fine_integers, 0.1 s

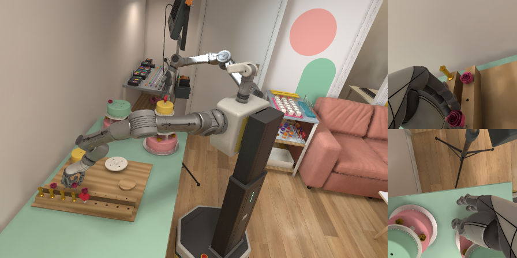R 734 25 341, 8 91 -41, -4 -41 -91, 45, tips 26 88 116, 35 145 115, 6 155 121, -23 146 116. L 393 787 92, 1 4 -100, -34 -94 -5, 23, tips 15 -31 134, 25 -69 136, 7 -70 135, -11 -43 65. Base. Camera -584 1141 1027, 55 -67 -50, -71 -69 15
73398,2542,34143,-19927,877,-562,4523,2632,8815,11636,3508,14451,11497,564,15465,12113,-2306,14596,11599,39337,78740,9153,-30490,5358,-106,2255,1532,-3077,13399,2527,-6945,13571,680,-6959,13531,-1074,-4341,6511,0,0,0

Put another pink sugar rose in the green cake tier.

73366,2508,34169,-19927,878,-565,4502,2630,8895,11620,3504,14448,11501,564,15475,12104,-2305,14587,11607,40898,76855,12811,-30414,5849,-116,732,1597,-3931,13172,2527,-6342,13370,674,-6580,13411,-1074,-4441,6218,0,-2,-4
